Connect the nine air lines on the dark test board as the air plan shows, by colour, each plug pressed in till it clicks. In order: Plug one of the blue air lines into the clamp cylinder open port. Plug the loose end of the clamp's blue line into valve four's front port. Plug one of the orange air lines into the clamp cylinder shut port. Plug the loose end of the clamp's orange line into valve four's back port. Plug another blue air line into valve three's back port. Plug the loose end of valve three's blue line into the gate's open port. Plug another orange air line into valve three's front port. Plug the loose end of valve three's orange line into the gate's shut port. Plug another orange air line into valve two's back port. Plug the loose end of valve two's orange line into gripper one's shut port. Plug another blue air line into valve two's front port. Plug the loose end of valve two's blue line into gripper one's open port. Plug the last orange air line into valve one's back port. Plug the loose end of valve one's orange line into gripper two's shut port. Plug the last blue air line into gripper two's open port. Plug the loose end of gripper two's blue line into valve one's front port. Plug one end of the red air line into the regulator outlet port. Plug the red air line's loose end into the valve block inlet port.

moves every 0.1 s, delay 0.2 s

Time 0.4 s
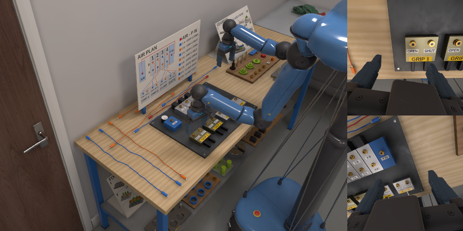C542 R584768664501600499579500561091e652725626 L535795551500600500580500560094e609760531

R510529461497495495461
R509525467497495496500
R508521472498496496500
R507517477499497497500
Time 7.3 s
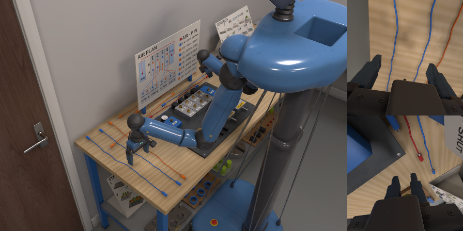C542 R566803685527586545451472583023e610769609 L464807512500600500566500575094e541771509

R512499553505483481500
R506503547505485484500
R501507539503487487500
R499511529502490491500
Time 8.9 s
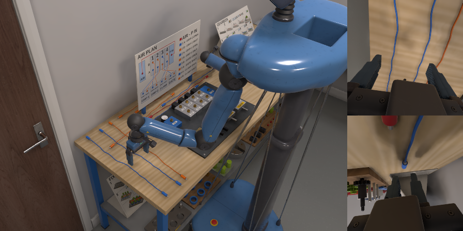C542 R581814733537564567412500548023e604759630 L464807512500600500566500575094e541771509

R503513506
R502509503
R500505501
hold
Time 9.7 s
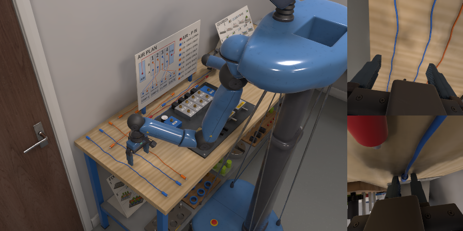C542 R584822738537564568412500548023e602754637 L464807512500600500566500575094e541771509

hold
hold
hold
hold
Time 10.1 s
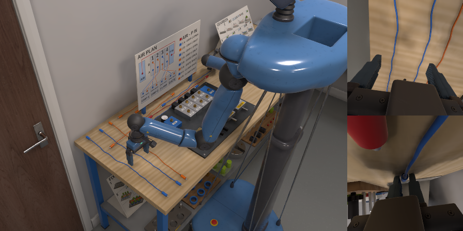C542 R583822738537563568412500548012e602754637 L464807512500600500566500575094e541771509

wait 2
R501490497
R503478492499501499500
R512474479497502497500 L500499500
R522477464495503495500
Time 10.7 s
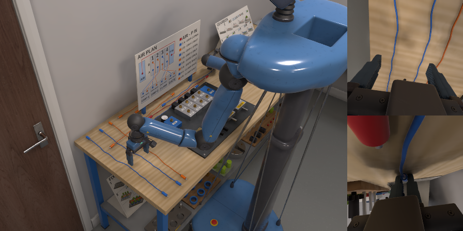C542 R584821738537564568412500548011e603755635 L464807512500600500566500575094e541771509

R533486453493504494500
R541494449491505492500
R545500449489506492500
R547501451488507493500
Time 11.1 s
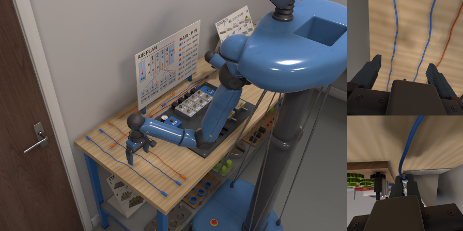C542 R590812727542566563414507550011e611765622 L464807513500600500566500575094e540771509

R548501452489508495500
R549500452489509496500
R551497454490510497500
R552495456491512498500
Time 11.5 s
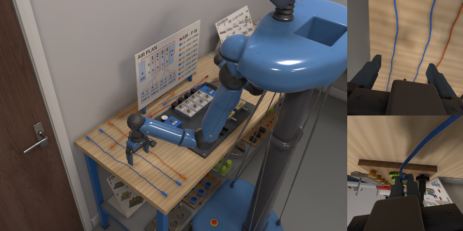C542 R609811705553570548420523555011e622771607 L464806512500600500566500575094e541771509

R553493458492514500500
R554492462494517502500
R557491467498520503500
R558490470501523503500
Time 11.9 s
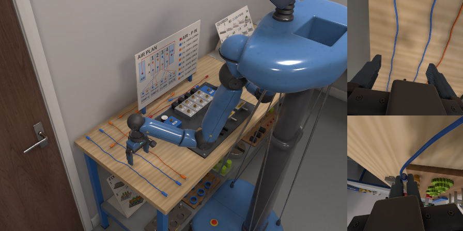C542 R634809683561575526431534564011e630774595 L464806512500600500566500575094e541771509

R560489473504525502500
R560488476508527500500
R560488476511527497500
R560489476512527494500
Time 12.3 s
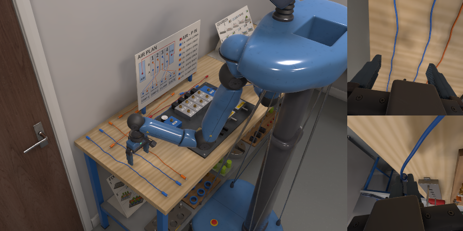C542 R659805669562578507454529584011e633774587 L464806512500600500566500575094e541771509

R556489476513525492500
R551489476513522490500
R545489477512520488500
R538488478510517488500
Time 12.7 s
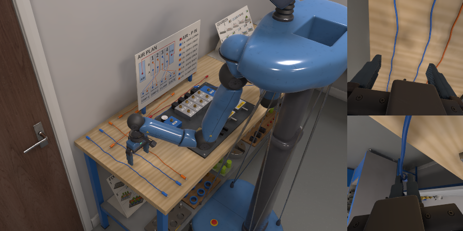C542 R684801659567574495491514599011e632774585 L464806512500600500566500575094e541771509

R527481483508516493500
R518474488508515499500
R513472491507514502500
R511474491507512502500
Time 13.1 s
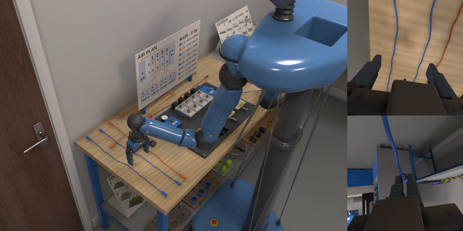C542 R700795650574566487519499598011e631774584 L464806512500600500566500575094e541771509

R509477491506511502500
R508480492505509502500
R506483494504508501500
R504487496503506501500
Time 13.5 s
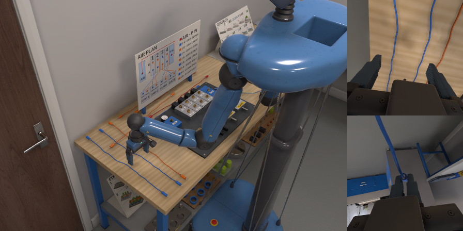C542 R705783646569570481537489592011e633774590 L464806512500600500566500575094e541771509

R503493498502503501500
hold
hold
hold
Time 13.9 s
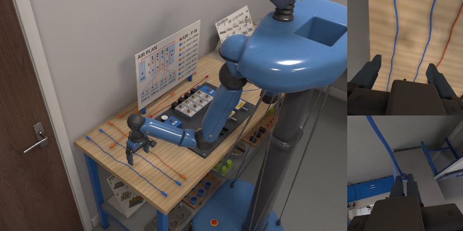C542 R707778644566572479545485588011e635774594 L464806512500600500566500575094e541771509

hold
B497500500
B487500500
B473500500
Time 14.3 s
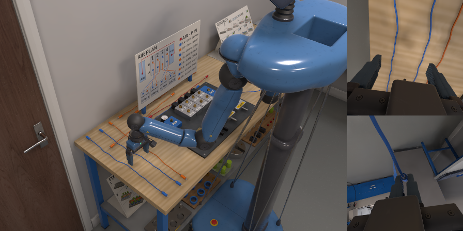C542 R707778644566572479545485588011e635774594 L464807512500600500566500575094e541771509

B459500500
B449500499
B443500499
B441500500
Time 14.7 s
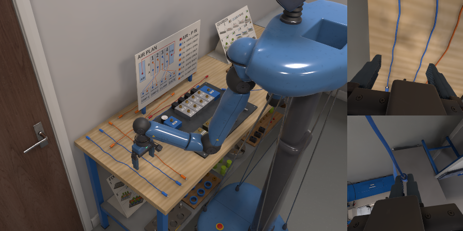C542 R716778636566572478545485588011e643774587 L474807504501600499566500575094e548771502

B442500500
B448500499
B457500499
R498499501 B469499500
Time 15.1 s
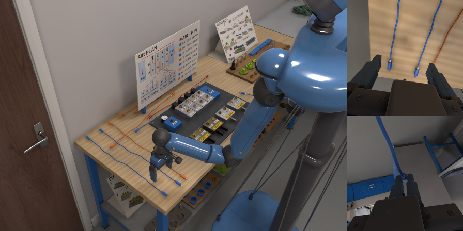C542 R737778617566572479545485588011e663774570 L494806487500600500566500575094e568771485

B482499500
hold
hold
hold
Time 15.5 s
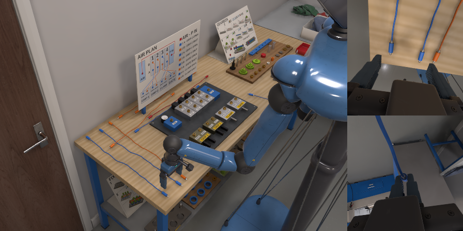C542 R747778609565573479545485588011e674774561 L504806479500600500566500575094e579771476

hold
hold
hold
hold
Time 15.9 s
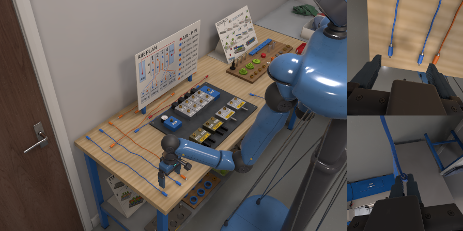C542 R745778611566572478545485588011e674774561 L502807480500600500566500575094e579771476

hold
hold
hold
hold
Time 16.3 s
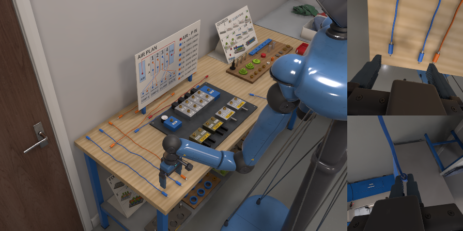C542 R746778610566572478545485588011e674774561 L503806480500600500566500575094e579771476

hold
R490506508502496503500
R477512517504492507500
R464516523505489510500
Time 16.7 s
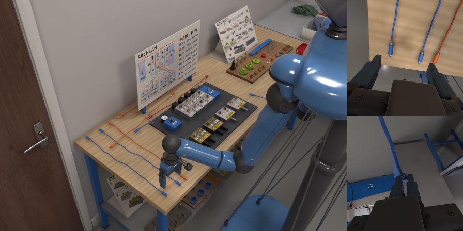C542 R745778610566573479545485588011e674774561 L502806480500600500566500575094e579771476

R455518527506488512500
R448520527506486514500
R443520525506485516500
R439519522505486516500
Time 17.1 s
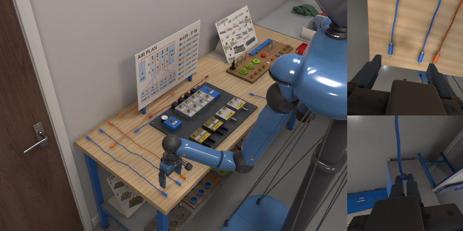C542 R728785621556583495532484593011e672774558 L502807480500600500566500575094e579771476

R436517519505486517500
R434515514504486517500
R433513510502487517500
R432511506501488517500
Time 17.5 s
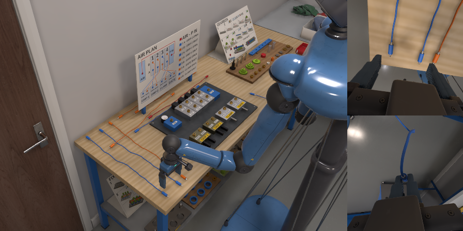C542 R705793630538592510517482597011e671774553 L502806480500600500566500575094e579771476

R432509502500488517500
R432507499499488517500
R432506496498489517500
R432505493498490517500
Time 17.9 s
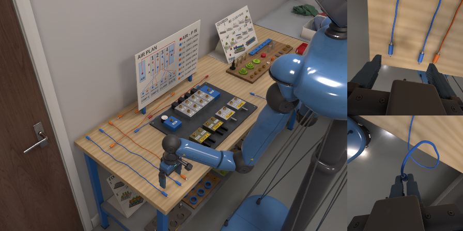C542 R672798633509598517501483598011e671774550 L502806480500600500566500575094e579771476

R432503490497490516500
R432500487496491516500
R433498485495491515500
R434497483495491515500
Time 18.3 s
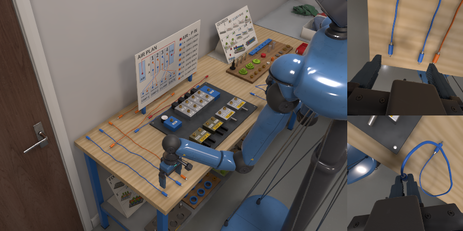C542 R642800630484598513490485598011e672774551 L502806480500600500566500575094e579771476

R434496482494492515500
R436494480493493514500
R437493478493492514500
R441494476493493513500
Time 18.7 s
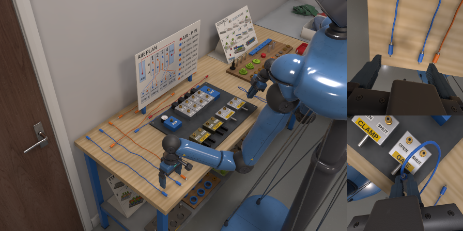C542 R614799622463593502480490598011e671774555 L502806480500600500566500575094e579771476

R446494477493494512500
R453497478493495510500
R459501480494496509500
R467507483495496507500
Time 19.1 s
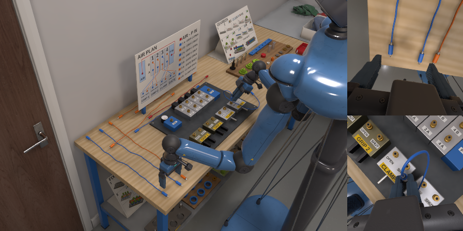C542 R589797612448585488472496596011e668774560 L502806480500600500566500575094e579771476

R475512487496497506500
R485515492497499504500
R493515497
R498510499
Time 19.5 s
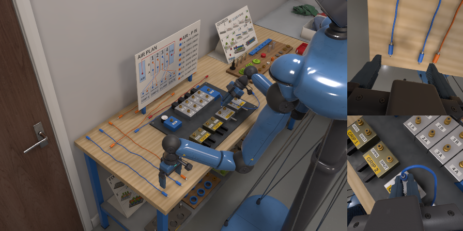C542 R576801606441578480467500594011e665773562 L502807480500600500566500575094e579771476

hold
hold
hold
R501503498
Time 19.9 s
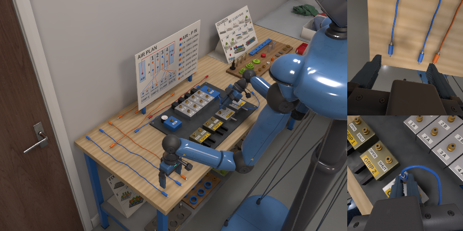C542 R575804605441578480468500595011e665773562 L502806480500600500566500575094e579771476

R501506497
R501507497
R501507499
R500507500
R500506500
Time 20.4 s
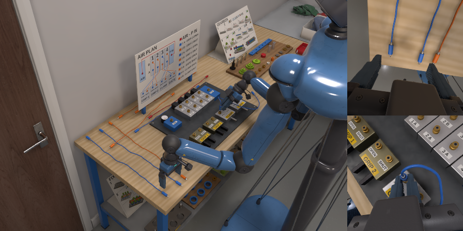C542 R575806604441578480467500595011e666773561 L502806480500600500566500575094e579771476

R501505500500500500500
hold
hold
R501507500
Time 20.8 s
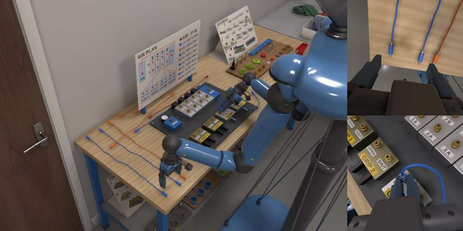C542 R575808604440577480467500595011e666773560 L502806479500600500566500575094e579771476

R501511500
R501513500
R501515500
R500513500
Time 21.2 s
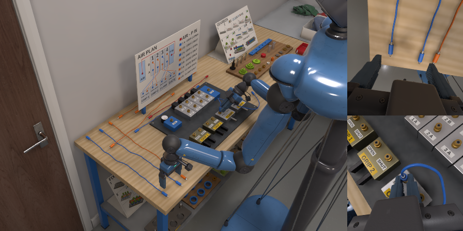C542 R575809604439576479467499594011e667773560 L503806479500600500566500575094e579771476

R501511500
R501507500
R501503500
R501500500
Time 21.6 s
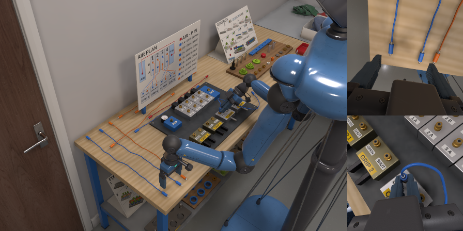C542 R575810604438576479467499595011e667773560 L503806479500600500566500575094e579771476

R501498500
hold
hold
hold
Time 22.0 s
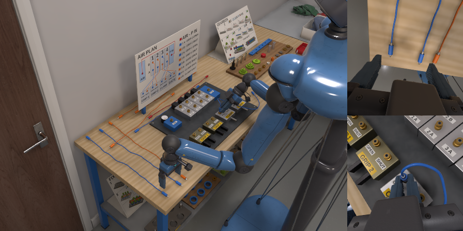C542 R575810604440577479467500595011e667774560 L502807480500600500566500575094e579771476

hold
R501499500
hold
hold
hold
R501500500500500500513
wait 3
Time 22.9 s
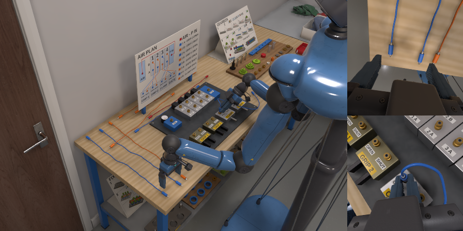C542 R575810604440577479467500595011e666774560 L502806480500600500566500575094e579771476

R503494501
R510482504
R516469506501499500500
R518456507503497500500
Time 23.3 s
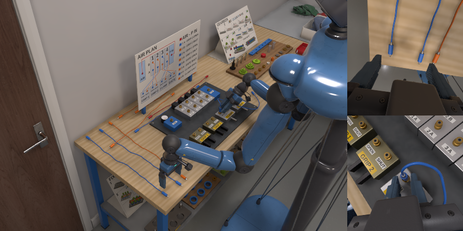C542 R576809604440577480468500595024e667774560 L502806480500600500566500575094e579771476

R516450506508493498500
R511453506519487495500
R513465511528483490500
R527488523532486484500
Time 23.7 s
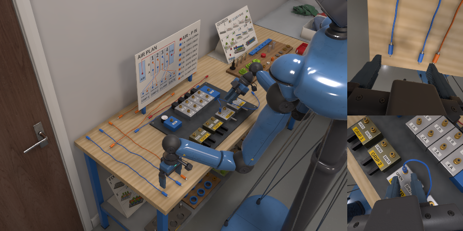C542 R583791607442579481463494593024e666773562 L502806480500600500566500575094e579771476

R541508535532490479500
R550521541530493475500
R552528544527494473500
R547532542523494472500
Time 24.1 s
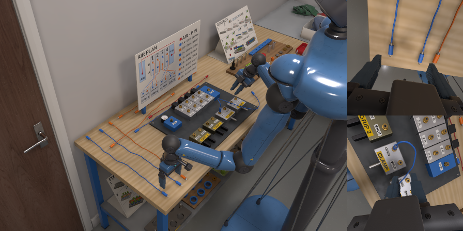C542 R594785616463592510441468574024e664773563 L502807480500600500566500575094e579771476

R539533538520492472500
R531531533517491473500
R523527527514490476500
R517524521511490479500
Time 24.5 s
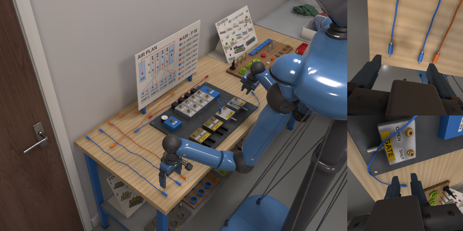C542 R615798634498591541421474556024e668774558 L503806480500600500566500575094e579771476

R512520516508491482500
R507516512506492486500
R504511508504494491500
R502505503502497496500
